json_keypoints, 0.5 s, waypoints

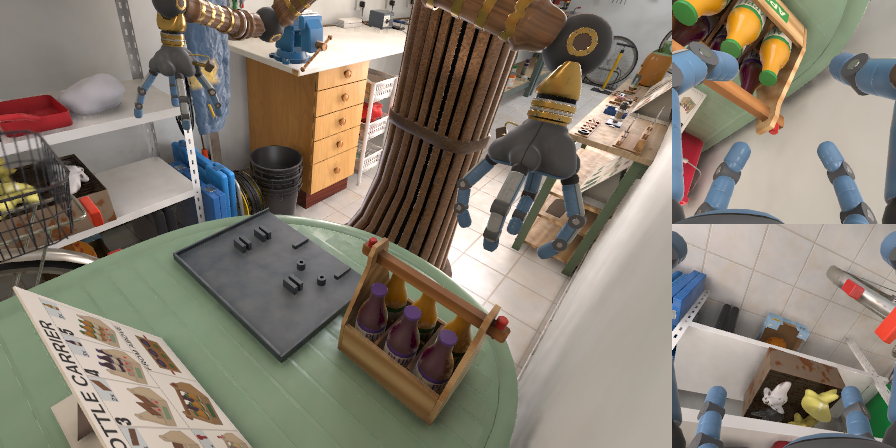R 695 -332 942, 8 6 -100, 98 -21 6, 195, tips 0 -110 179, 109 0 179, 0 109 179, -109 0 179. L 488 582 1030, 25 15 -96, -95 -14 -27, 109, tips 0 65 179, 65 0 179, 0 -64 179, -64 0 179. Base. Camera 1031 762 1384, -54 -59 -60, -78 62 10
{"right": {"points": [685.3, -338.4, 1061.8, 589.6, -309.3, 935.4, 799.7, -354.3, 949.3], "thumb": [0.0, -109.6, 178.9], "index": [109.4, 0.0, 179.0], "middle": [0.0, 109.4, 179.0], "ring": [-109.4, 0.0, 179.0]}, "left": {"points": [458.2, 564.2, 1145.2, 426.5, 573.2, 1012.9, 549.7, 591.7, 1048.0], "thumb": [0.0, 64.5, 179.1], "index": [64.6, 0.0, 179.2], "middle": [-0.1, -64.4, 178.7], "ring": [-64.0, 0.3, 178.7]}, "base": [0.0, 0.0, 0.000]}

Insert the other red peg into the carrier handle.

{"right": {"points": [684.8, -338.8, 1061.4, 589.3, -309.8, 934.8, 799.4, -354.8, 949.1]}, "left": {"points": [392.0, 501.7, 1156.4, 376.1, 530.6, 1024.0, 494.1, 543.8, 1076.3], "thumb": [0.0, 64.8, 179.1], "index": [65.1, 0.0, 179.3], "middle": [-0.1, -64.8, 178.8], "ring": [-64.4, 0.3, 178.8]}}
